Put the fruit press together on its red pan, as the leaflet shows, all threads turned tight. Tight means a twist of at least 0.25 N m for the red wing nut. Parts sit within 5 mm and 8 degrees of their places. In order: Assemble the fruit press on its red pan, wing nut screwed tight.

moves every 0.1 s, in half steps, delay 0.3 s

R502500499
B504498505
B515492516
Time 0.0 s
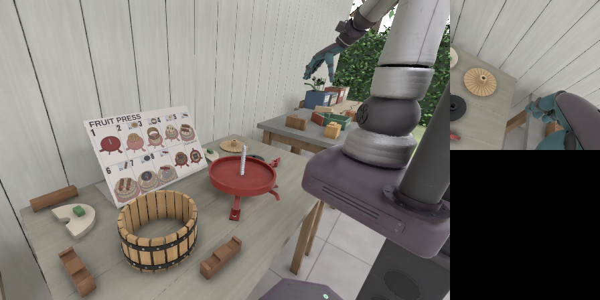C524 R598514475500600500440500580096t515488623i521606624m504606625r487607622l472604602e597438373

B530486531
B543481544
B549478550
R498500504 B548478549
B540482542
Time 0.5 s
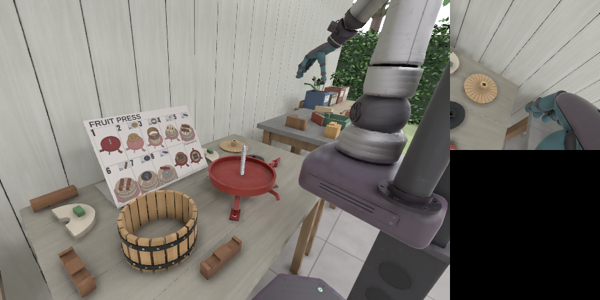C524 R586514485500600500434500575096t515488623i521606624m504606625r487607622l472604602e593438384

B528487531
B513494515
hold
hold
hold
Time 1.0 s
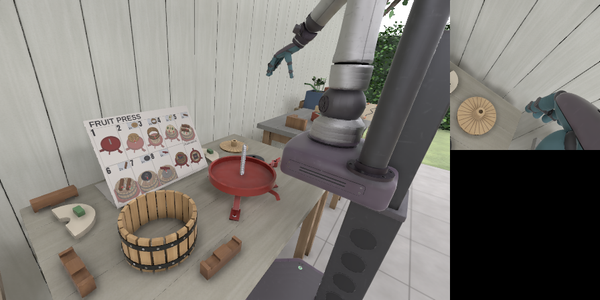C524 R564514503500600500425501566096t515488623i521606624m504606625r487607622l472604602e584438402

hold
hold
hold
hold
R493508504498498501500t500503501i500497501m500496500r500497500l500498501
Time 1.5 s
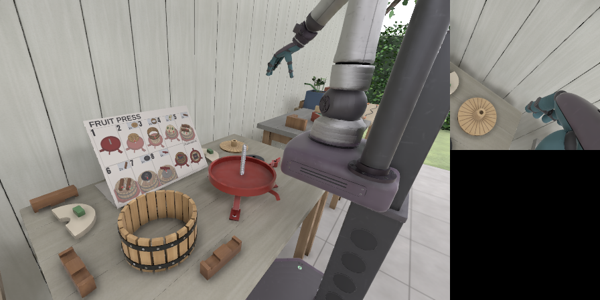C524 R564514502500600500425500566096t515488623i521606624m504606625r487607622l472604602e585438402

R482522512497494504500t500512501i500488501m500488500r500488500l500491505
R464552522494488506500m500488500r500488500l500492504
R453582530490482507500t500512500i500489500m500488500r500489500l501493503
R444606535487478509500t500511500i500489500m500488500r500488500l501489503
R439618538487476509500t500513500i500488500m500488500r500488500l500488502
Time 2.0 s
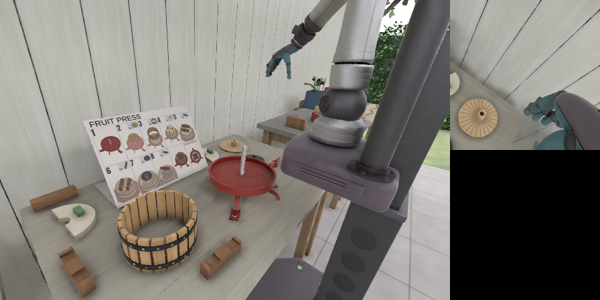C524 R562517503499600498423500564082t515498625i521595626m504596625r488596622l472597606e584439406

R437624539485476510500t500502500i500495500m500494500r500494500l499497500
R435626540487476509500t500511500i500497500r500495500l499498499
R435626540485476510500t500503500i500496500m500496500r500496500
R435626540485476510500t500503500l500497500
R435626540484478509500t500508499i500495499
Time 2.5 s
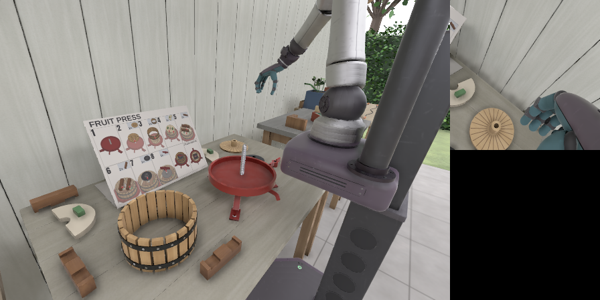C524 R549540511494599488414501550057t515511625i521583626m504583625r488583622l472584609e582445430

R434626538486478508500t501522496i500489498m500494499
R434626538486476508500t500499500i500501500m500499500
R436626537485476506500m500501500
R436626537485476506500
R436626537485476506500
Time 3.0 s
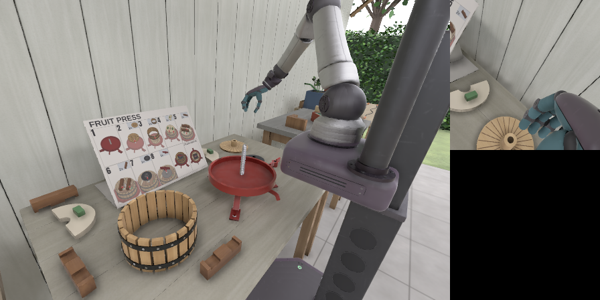C524 R536565519491597476406500535032t515527623i521573624m504576625r488579622l472581609e579462456

R443624533485478506500
R452620529486480503500
R467600518488484502500
R478576510492486502500
R490544503
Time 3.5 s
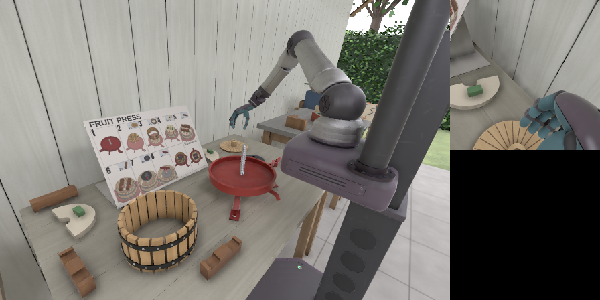C524 R524588526493593465402500521049t515515624i521579625m504578625r488579622l472581609e574484472

hold
hold
hold
hold
hold
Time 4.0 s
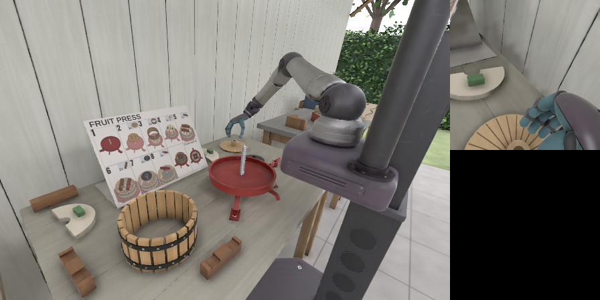C524 R521601528495591460401500513049t515515624i521579625m504578625r488579622l472581609e570503479

hold
hold
R503496496
hold
hold
R501498497
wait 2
R501516497
R501532497
R500546496
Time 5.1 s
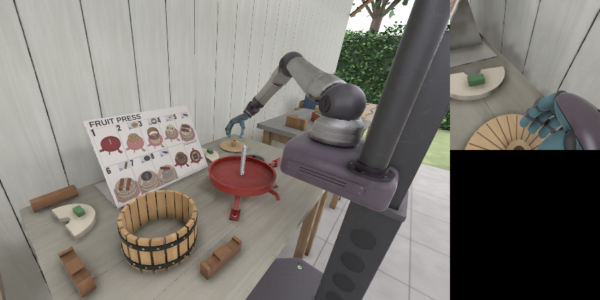C524 R521600527494591460401500513049t515515624i521579625m504578625r488579622l472581609e570503479

R499546498e488538507
R500534496e487528505
R499518498e494516501
hold
hold
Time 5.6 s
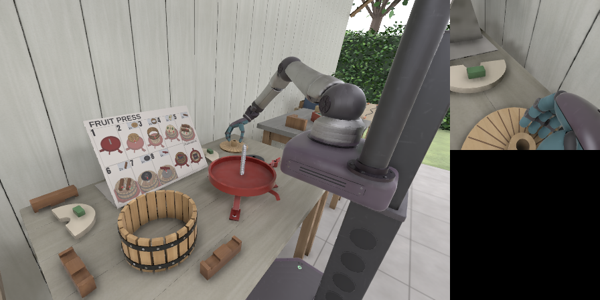C524 R521608527494591460401500513049t515515624i521579625m504579625r488579622l472581609e569508480

hold
Rt500507500i500494500m500494500r500494500l500495500
R501498497t500513500i500488500m500488500r500488500l500489500
Rt500512500i500488500m500488500r500488500l500489500
Rt500511500i500488500m500488500r500488500l500489500
Rt501505498i500498499m500499499r500496500l500495500
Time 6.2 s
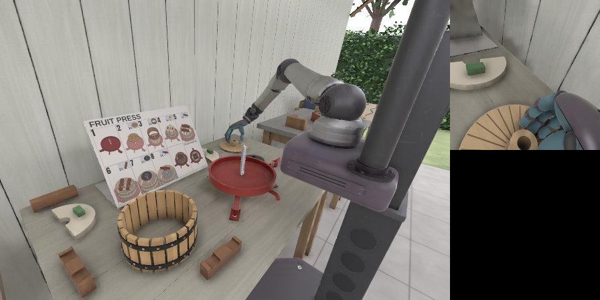C524 R521609527494591460401500513042t515519625i521575625m504575625r488576622l472578609e569509480

Rt502521493i500492497m500496497
Rt503534486i499487495m500493496
Rt502525491i499488496m500493497
R499494498t502524492i499485496m501489497r500498500l500498500
R501480497
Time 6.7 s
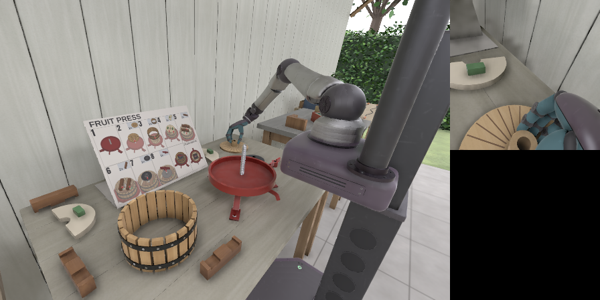C524 R521609527494591460401500513027t515527624i521568625m504570625r488565622l472566609e569509480

R501462493500496500500
R499436473500490500500
R499416448500482500500
R498408417500474500500t503527490i499483495m501488496
R499410394499470498500t504531488i499481494m501486495
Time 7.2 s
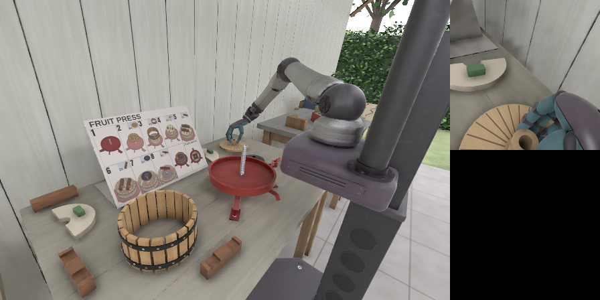C524 R521607527495591460401500513026t515528624i521568625m504570626r488563622l472565609e569507480

R500416379499468498500t504534486i499479493
R501420372499468498500m500485495
R502424369500468500500e491398437
R501426368500468500500
R500426366498468501500
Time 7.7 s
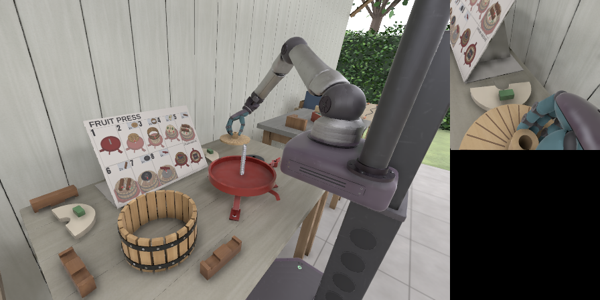C524 R521589509503591460400500494025t515529624i521568625m504570626r488563622l472565609e569483471

R501426368498468501500
R501426368498468501500
R501426368499468498500
R501426368499468498500
R501426368499468498500
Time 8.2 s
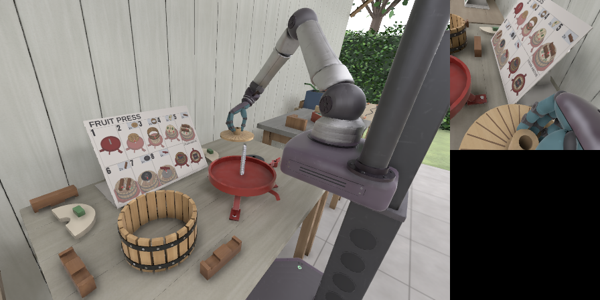C524 R521574483511592461404500473025t515529624i521568625m503570626r488563622l472565609e568465456

R502426369500470500500
R501426368498470501500
R501428368498468501500
R502430367497468499500
R501438365499468498500
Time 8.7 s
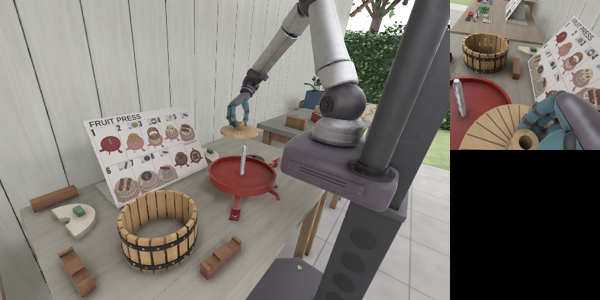C524 R521561459519592464411501454025t515529624i521568625m503570626r488563622l472565609e570453442

R503452364500470500500
R502488374500470500500
R502522392498472501500
R503546426498478501500
R503550460498484501500
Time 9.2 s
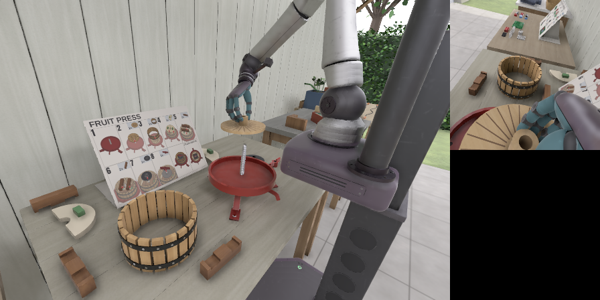C524 R521548430527591470425501434025t515529624i521568625m503570626r488563622l472565609e574442420

R502536483500490500500
hold
hold
hold
hold
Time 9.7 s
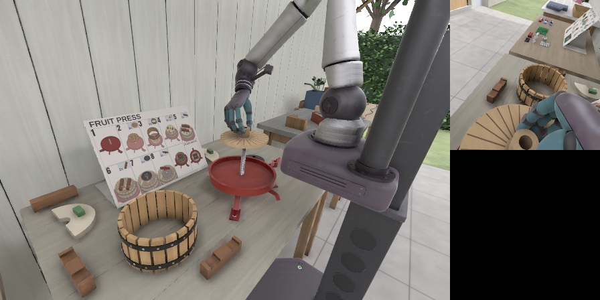C524 R522555418531591473434500425025t515529624i521568625m503570626r488563622l472565609e570444423

hold
hold
R503500501t505533486m501485494
R504500503
hold
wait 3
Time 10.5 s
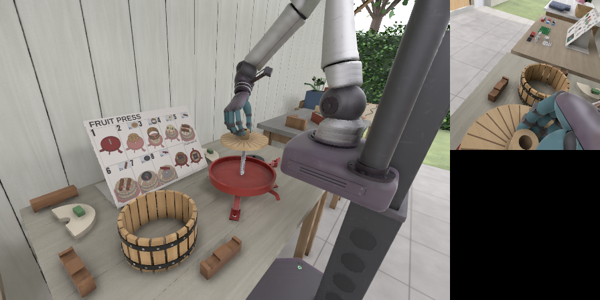C524 R522556418531591474434500425025t516529624i521568625m503569626r488563622l472565609e570444424

R507506501500500504500
R512516500500500509500
R512528500
R510538501499500507500
R507556501
R504574500
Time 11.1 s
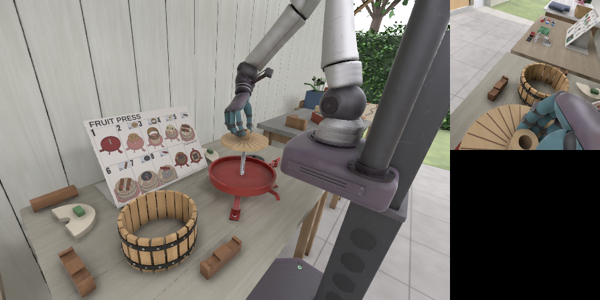C524 R522558418529592474434499425025t516529624i521568625m503569625r488563622l472565609e570444425

R502592499e451546570
R502604499
R502604499t503533486
R502596499
R504576498
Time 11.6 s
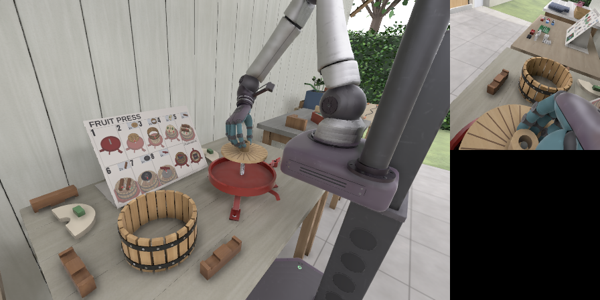C524 R523571418527593473434497425025t516529624i521568625m503569625r488563622l472565609e563451437

R504556498
R502532499
hold
R502504499
hold
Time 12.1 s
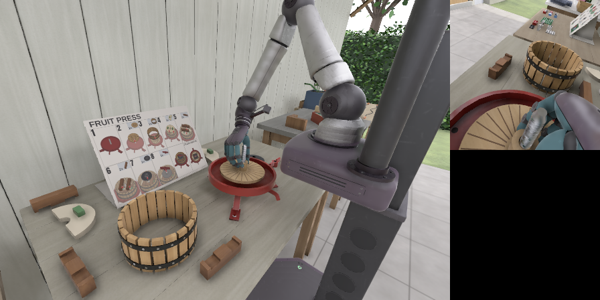C524 R523588418527593473434497425025t515529624i521568625m503569625r488563622l472565609e556462448

hold
Rt502525491i499484495m501488496
Rt500509498i499494499m501496499
Rt500499500i500501500m500501500r500501500l500501500
Rt500497500i500503500m500503500r500504500l500504500
Rt500496500i500505500m500505500r500506500l500506500
Rt500488500i500510500m500510500r500511500l500513500
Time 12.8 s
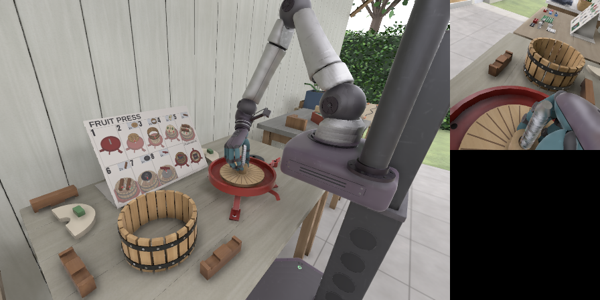C524 R523590418527593473434497425028t515527624i521569626m504570626r488563622l472565609e556462449

Rt500490500i500507500m500506500r500511500l500512500
Rt500494500i500503499m500501499r500508500
Rt500499500
Ri500499500
R502498499
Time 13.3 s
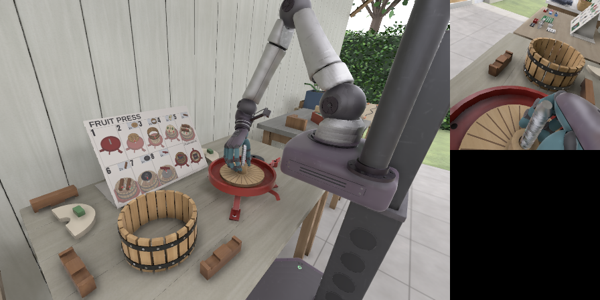C524 R523590418527593473434497425047t515516624i521578625m503579626r488577622l472579610e556462449

R502482499
R502462499
R503428501
R503400501
R503376501
R502364499
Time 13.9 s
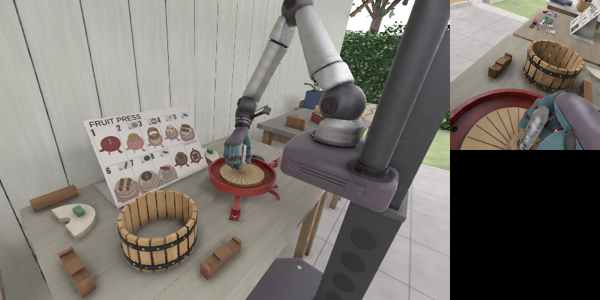C524 R523585418527593473434497425046t515516624i521577625m503577625r487577622l472580610e558458445

R500358496
R493358488
R473374467502498499500
R451396444506496499500
R431440419510492501500
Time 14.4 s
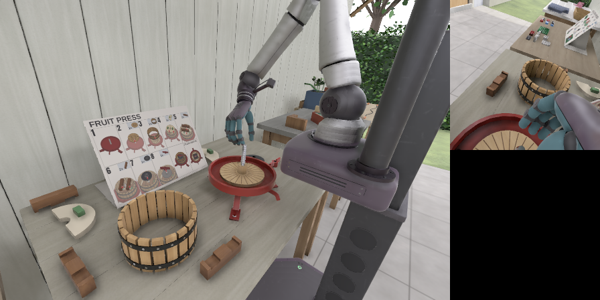C524 R523561418526593474434497425046t515516624i521577625m503577625r488578622l472580610e568446429

R418480404513490502500
R410516397515490506500
R410536397516490505500
R410548397517490507500
R410554398517490507500
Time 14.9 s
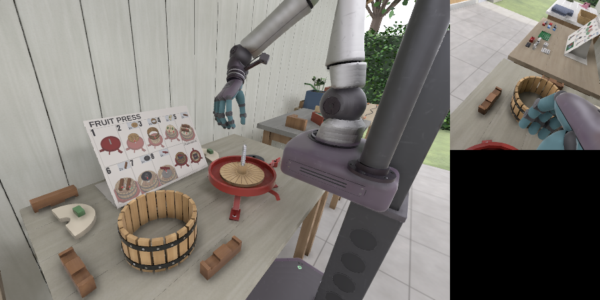C524 R511546405527594481438502422046t515516624i521577625m503577625r487578622l472580610e574441414

R412556398517490507500e405530506
R412556398515490508500e399536494
R411556396515490508500
R410556398515488508500
R410556398518488508500
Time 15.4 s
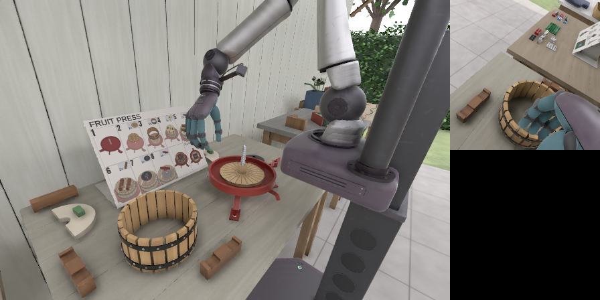C524 R491557383525597495444510418046t515516624i521577625m503577625r487578622l472580610e555446417

R413556399518488508500
R412556397516490509500
R413556399516490509500
R413556399516490509500
R413556399516490509500
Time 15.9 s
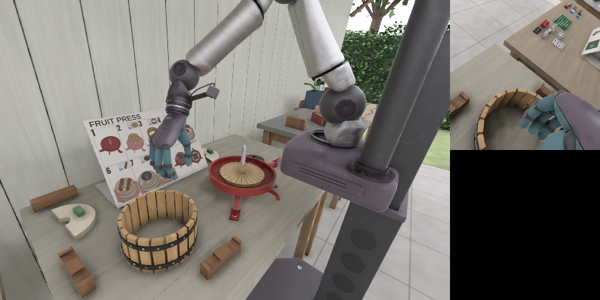C524 R472569363521597508451518415046t515516624i521577625m503577625r488578622l472580610e534456408

R417556402515490508500
R424554411514490508500
R442550431511492508500
R463542454508494507500e470550441
R482528476
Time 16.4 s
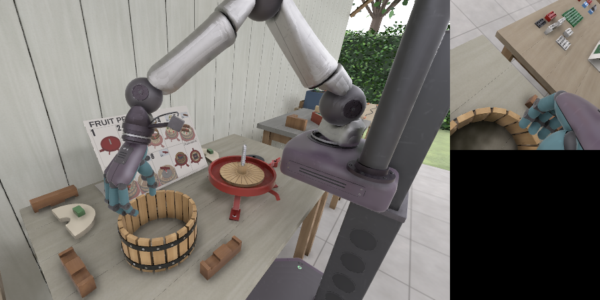C524 R454581344515597520456525414046t515516624i521577625m503577625r488578622l472580610e518470390

hold
hold
hold
R502498499
hold
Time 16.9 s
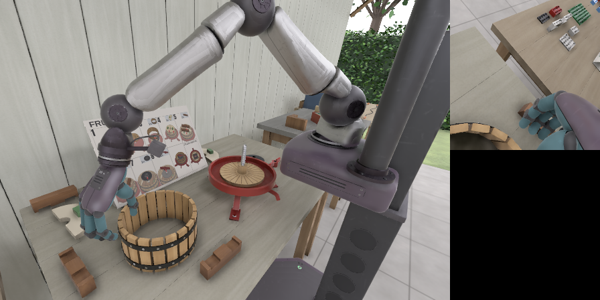C524 R449586338512596524457527414046t515516624i521577625m503577625r487578622l472580610e515476383

R503504501t500510500i500495500m500490500r500495500l501490500
R503516501
R503536501t500504500i500495500m501495500r500494500l500497500
R503556501t500503500i500495500m501498500r500494500l500498500
R503570501t500499500i499500500m500501500
R504580503502498499500t500508498i500497499m500497499
R504574503t500502500i500498500m500499500
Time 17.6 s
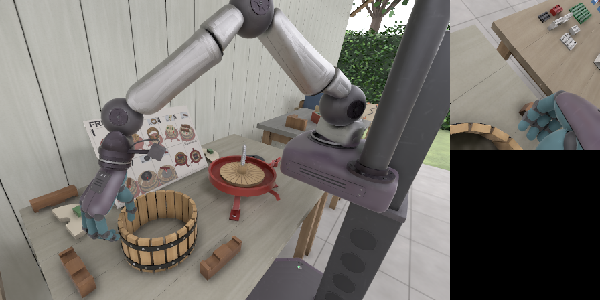C524 R449590338512596524457527414031t515524624i521571625m504569625r488571622l472572610e513479383

R504562503t501508498i500495499m500498499
R503542501t501516496i500490498m500496499
Rt500501500i500499500m500500501
Rt500504499i500498500m500499500r500497500l500497500
Rt499489503i500505502m500502501r500500499l500499500
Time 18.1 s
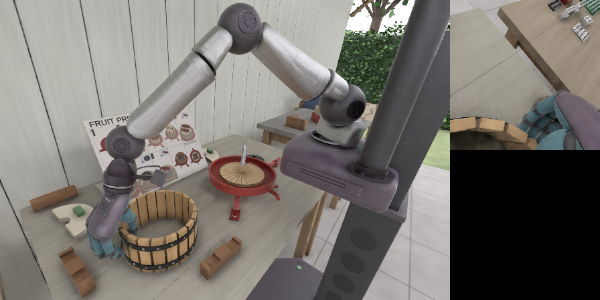C524 R449604338513596525458528414021t516531623i521566625m504567624r488568622l473570610e508488382

Rt499491502r500501500
Rt499492502
Rt501507500i500492500m500492500
Rt504525494i500484495m500485493
Rt504527493i500484495m500485493
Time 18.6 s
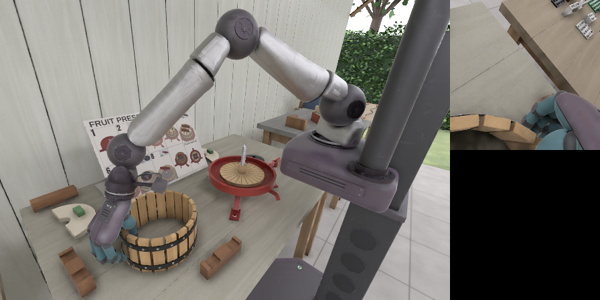C524 R449606338512596525458528414025t515527624i521567626m504567625r488568622l473569610e507488382

Rt504526491i499485494m501486492
Rt504530486i499485494m501487492
hold
hold
hold
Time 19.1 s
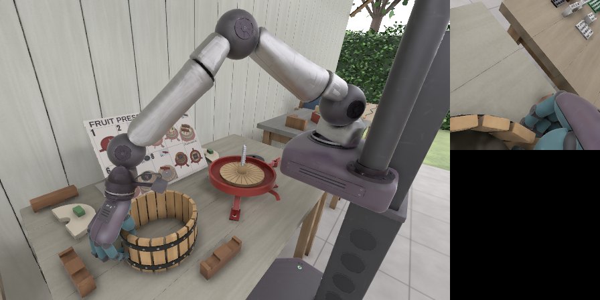C524 R449606338512596525458528414005t518538624i522559625m504557622r488568622l473569610e507488382

hold
Rt502529486
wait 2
R503480501
R503458501
R506422503
R511392508
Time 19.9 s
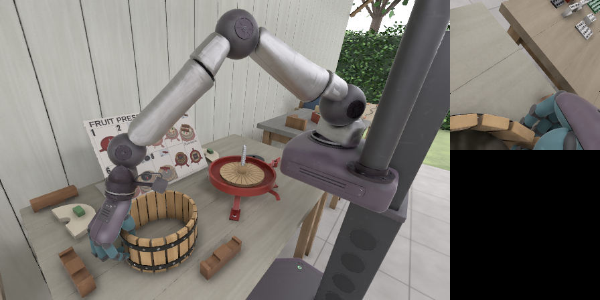C524 R449606338512596525458528414004t518538624i522560625m503556621r487568622l472569610e507488382

R522370520
R533360532
R550366550
R564376563e580404534
R575390575504500495500
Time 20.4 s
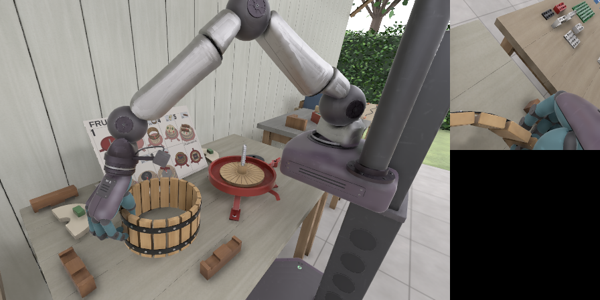C524 R451587341511596524458527413005t519538624i523560625m503555620r487568622l472569610e516474386

R583402585
R588414591
R592420593
R593424595
R593424595
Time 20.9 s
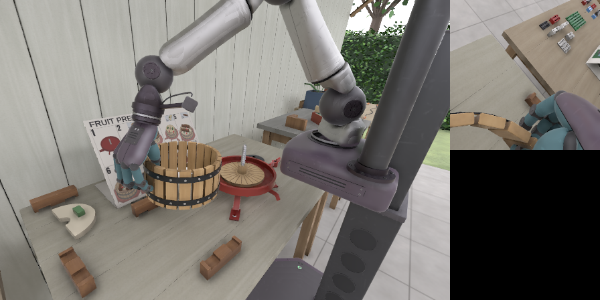C524 R465565356512596525458527414004t519538624i523560625m503555620r487568622l472569610e534455395

R594424597504498495500
R596424596
R596426596
R597430598
R597446599
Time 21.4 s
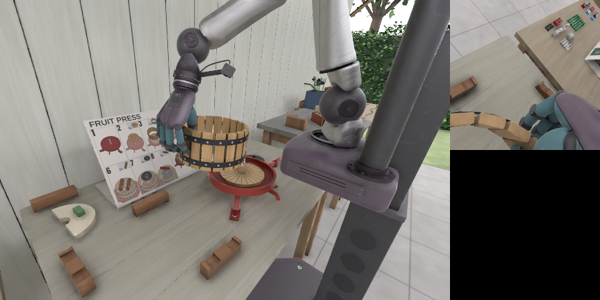C524 R483550375512596525458528414005t519538624i523560625m503555620r487568622l472569610e557443402

R597472599
R585522588
R567572568504498495500
R541614542
R520634521
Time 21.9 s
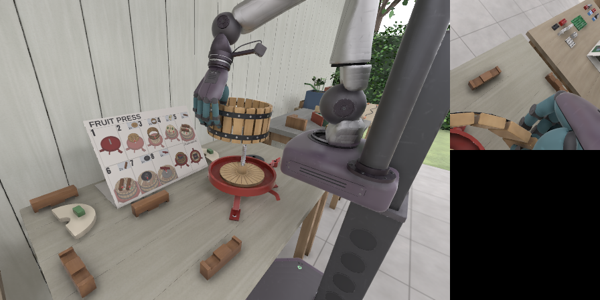C524 R502542395512596526459528414004t519538624i523560625m503555620r487568622l472569610e579439399

R509640509
R506634503504500498500e386532546
R505610502
R504580500
R504546500
